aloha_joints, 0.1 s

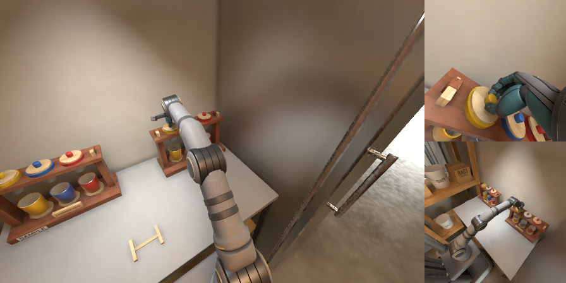R joints 10 45 6 47 -11 42 13, 712 -87 269, 18 -1 -98, 95 -26 18, 15, tips 12 26 104, 21 53 105, 5 53 104. Torso joints 586. Base. Camera 13 112 710, 66 -42 -62, -54 -84 0
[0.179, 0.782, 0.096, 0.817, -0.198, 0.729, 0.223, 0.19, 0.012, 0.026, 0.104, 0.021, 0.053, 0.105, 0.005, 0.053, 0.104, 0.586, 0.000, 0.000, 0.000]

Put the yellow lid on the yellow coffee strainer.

[0.179, 0.786, 0.096, 0.817, -0.198, 0.726, 0.224, 0.01, 0.013, 0.034, 0.102, 0.019, 0.049, 0.104, 0.005, 0.050, 0.104, 0.586, 0.000, 0.000, 0.000]
